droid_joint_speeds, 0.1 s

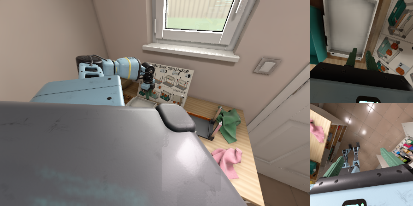R joints 150 58 -88 112 -55 113 -118, 350 -289 458, 1 1 -100, 0 -100 -1, 110. L joints 107 107 -103 93 -90 75 -60, 256 681 104, 0 0 -100, 72 70 0, 28. Torso joints 459. Base. Head 72 42. Camera 107 80 583, 23 71 -67, 95 -31 0

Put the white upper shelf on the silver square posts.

[-0.07, 0.03, -0.03, 0.02, -0.04, -0.04, -0.03, 0.00, 0.17, -0.06, -0.30, -0.43, 0.07, -0.09, -0.38, 0.75, 0.016, 0.000, 0.000, 0.00, 0.00, 0.00]
